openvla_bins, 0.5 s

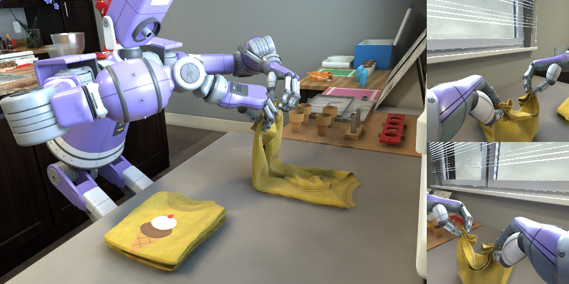R 113 -53 821, 38 60 71, 92 -21 -32, 0, tips 15 43 122, 20 57 125, 4 57 125, -13 53 122. L 172 -97 920, -17 97 -18, -66 3 75, 2, tips 15 -41 122, 20 -57 124, 4 -58 125, -13 -55 122. Base. Camera 442, -5 -93 -36

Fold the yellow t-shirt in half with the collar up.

138 131 123 131 128 131 0 128 128 128 128 128 128 128 128 128 128 128 128 137 131 123 130 125 129 1 128 128 128 128 129 129 128 130 128 128 129 128 128 128 128
